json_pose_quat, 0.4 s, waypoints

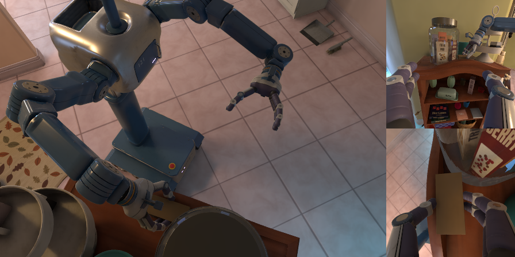R 581 -488 83, 44 15 -88, 17 -98 -9, 46, tips 0 -33 145, 12 29 147, -12 30 147. L 677 -140 126, 5 -100 0, -100 -5 0, 125, tips 0 72 146, 12 -71 146, -12 -70 147. Camera 746 -569 833, -26 39 -89, 88 47 -5
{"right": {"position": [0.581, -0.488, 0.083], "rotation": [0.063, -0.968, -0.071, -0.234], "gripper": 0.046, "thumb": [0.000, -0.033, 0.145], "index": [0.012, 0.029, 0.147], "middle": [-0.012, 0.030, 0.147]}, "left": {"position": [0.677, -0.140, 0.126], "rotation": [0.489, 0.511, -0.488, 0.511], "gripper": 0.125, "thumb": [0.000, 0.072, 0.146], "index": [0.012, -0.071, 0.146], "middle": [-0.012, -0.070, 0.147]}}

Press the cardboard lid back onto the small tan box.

{"right": {"position": [0.581, -0.488, 0.082], "rotation": [0.063, -0.968, -0.070, -0.234], "gripper": 0.063, "thumb": [0.000, -0.045, 0.145], "index": [0.012, 0.043, 0.147], "middle": [-0.012, 0.043, 0.147]}, "left": {"position": [0.677, -0.141, 0.127]}}
